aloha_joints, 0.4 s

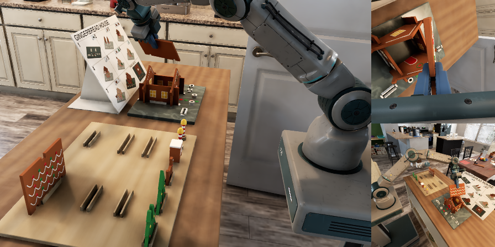R joints -4 49 -42 63 -10 71 -4, 622 -315 231, -20 -61 -77, -24 -73 64, 7. Torso joints 525. Base. Camera 363 773 513, 11 -88 -47, -99 -15 6
[-0.073, 0.855, -0.736, 1.106, -0.167, 1.243, -0.067, 0.06, 0.525, 0.000, 0.000, 0.000]

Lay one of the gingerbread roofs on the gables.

[-0.074, 0.813, -0.786, 1.381, -0.335, 0.787, -0.168, 0.00, 0.525, 0.000, 0.000, 0.000]
